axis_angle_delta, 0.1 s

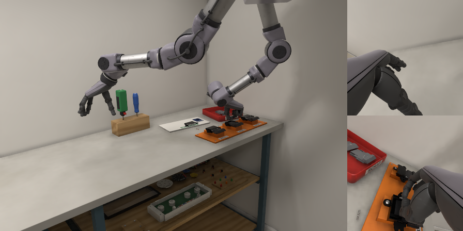R 88 -401 850, -5 -17 -98, -79 -60 14, 0, tips 15 39 108, 21 52 109, 5 44 64, -12 41 58, -27 39 53. L 622 5 995, 0 0 -100, -100 0 0, 96, tips 15 12 123, 26 -105 124, 5 -106 125, -16 -106 122, -40 -102 103. Base. Camera 114 1005 1298, 19 -94 -29, -98 -19 -3

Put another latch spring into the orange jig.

right position: -1.1 0.0 -0.5; rotation: -0.88 0.09 -0.47 0.9; thumb: 0.1 0.4 -0.2; index: 0.0 -0.4 -0.2; middle: 0.0 0.0 0.0; ring: 0.0 0.0 0.0; little: 0.0 0.0 0.0
left position: 0.1 0.0 0.0; rotation: 0.01 -0.98 0.18 0.1
base: 0.0 0.0 0.0
